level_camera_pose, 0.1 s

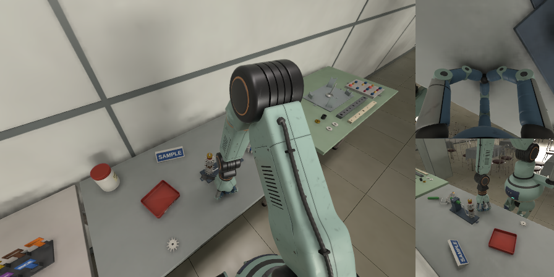R 74 753 363, 0 100 -1, 61 1 79, 10, tips 0 -14 132, 11 6 132, -12 6 132. Base. Camera 755, 0 73 69, 100 0 0
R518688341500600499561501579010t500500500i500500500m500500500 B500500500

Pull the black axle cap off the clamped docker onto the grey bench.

R518689341500600499561500579000t500506497i490495493m510495492
